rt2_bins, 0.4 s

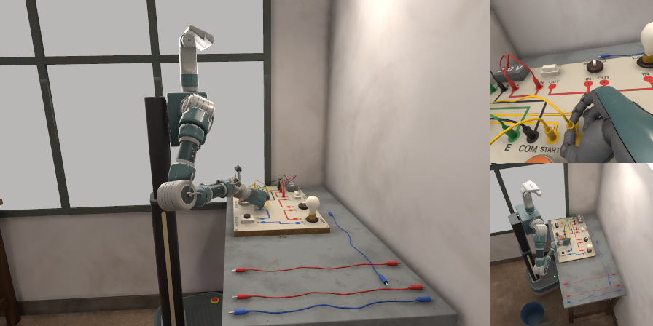R 339 -44 849, 30 68 -67, 91 -40 0, 1, tips 18 35 106, 19 58 108, 7 45 62, -10 43 56, -22 42 51. Base. Camera -75 -1246 1323, 27 94 -22, 96 -28 -2

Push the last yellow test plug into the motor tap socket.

0 127 127 127 116 132 128 255 128 128 128 128 128 128 128 128 128 128 128 128 128 128 128 128 128 128
